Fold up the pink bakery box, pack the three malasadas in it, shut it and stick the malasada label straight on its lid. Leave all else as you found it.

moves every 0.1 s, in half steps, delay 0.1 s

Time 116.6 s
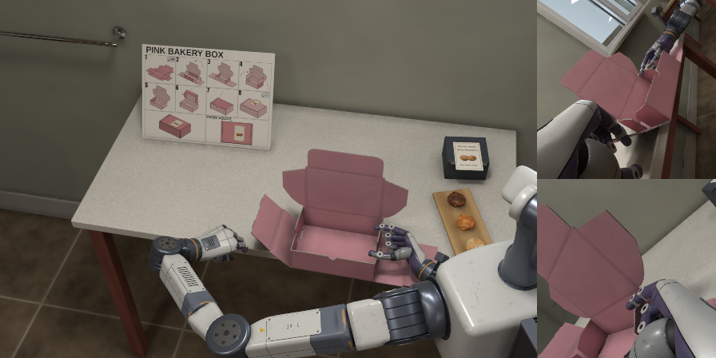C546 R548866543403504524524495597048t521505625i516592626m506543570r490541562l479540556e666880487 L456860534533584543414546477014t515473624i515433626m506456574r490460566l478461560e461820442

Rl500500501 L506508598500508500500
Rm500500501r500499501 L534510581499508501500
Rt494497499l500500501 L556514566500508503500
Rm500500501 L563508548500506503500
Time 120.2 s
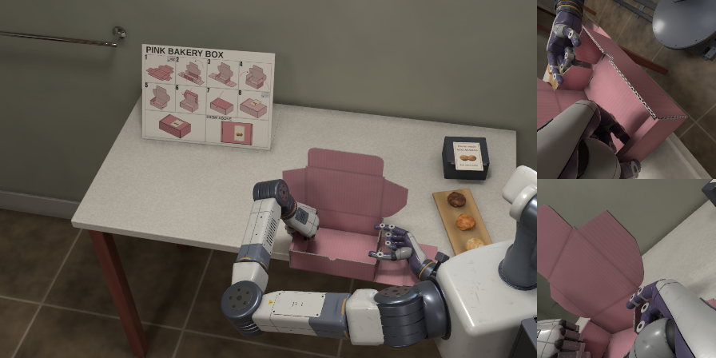C546 R548866543403504524524495597051t522502625i516593626m506543572r490540565l478540558e666880487 L497873556485591539406474524008t515467624i515431625m506456574r490460566l479461559e468827468

L496502501t500493498i501510498m500500498r500499498l500499498
L494502503t500492498i501511498m500500498r500499498
Lt501491497i502512497m500500498r500499498l500499498
Lt501490497i502514497m500500498
hold
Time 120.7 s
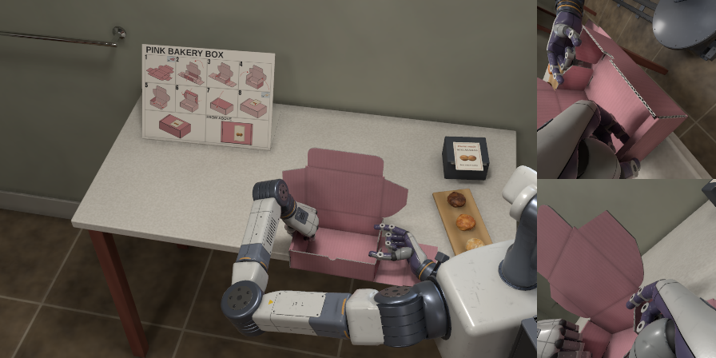C546 R548866543403504524524495597051t522502625i516593626m506543572r490540565l478540558e666881487 L497873556485591539406475524007t515466624i515431625m507456570r490459562l479460556e468827468

Lt501489496i502516496m500500499r499500499l500500499
Lt501488496i502517496m500500499r499500498
L496504501t501486495i503518495m500500499l500500499
hold
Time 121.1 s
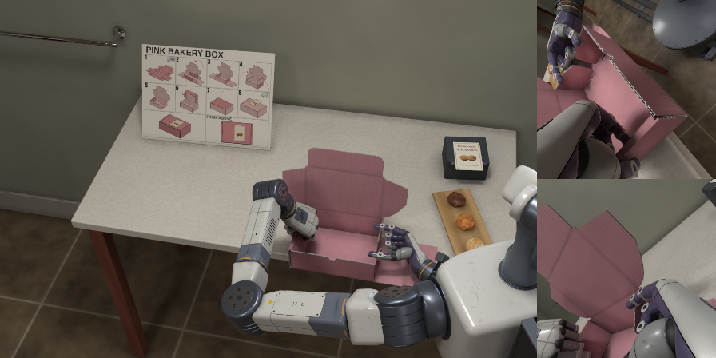C546 R548866543403504524524495597051t522502625i516593626m506543572r490540565l478540558e666881487 L497873556485591539406475524006t515466624i515432625m507456569r490459561l478460555e468827468

Lt501484494i503519494m500500499
hold
Lt501482494i503521494m500500499r500499499l501500499
L497504503t502481493i504522493m500500499
Lt502480492r500499499
Lt502479491i504523492m500500499l500500499
Lt501478491i503525491r500500499
L496506501t501477491i503526491m500499499
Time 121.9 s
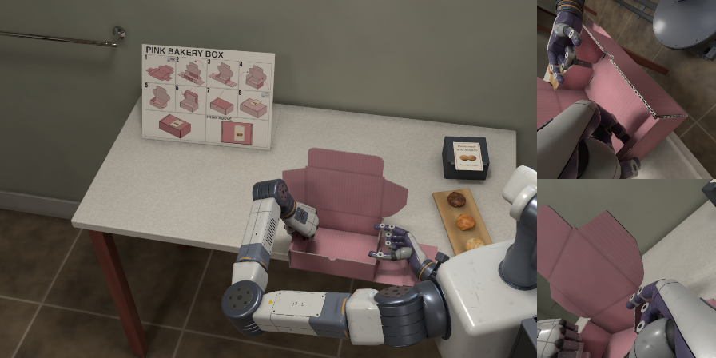C546 R548866543403504524524495597051t522502625i516593626m506543572r490540565l478540558e666880487 L497873556486591539406475524006t516465624i516433625m507456567r490458559l479460554e468827468

Lt502476490i504526490m500499499r500500499
Lt503475489i505527490r500499499l500499499
Lt503474488i505528489m500500499
hold
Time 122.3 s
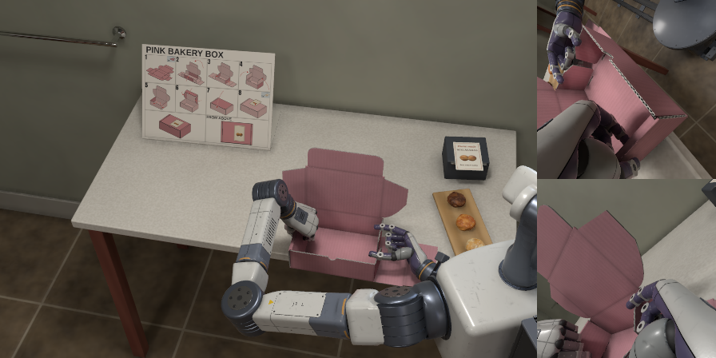C546 R548866543403504524524495597051t522502625i516593626m506543572r490540565l478540558e666880487 L497873556486591539406475524006t516465624i516433625m507455566r490458558l478459553e468827468

Lt503472488i505530488m500500499r500500499
hold
Lt503471486i505530487m500500499l501500499
Lt504469485i506530486r500499499
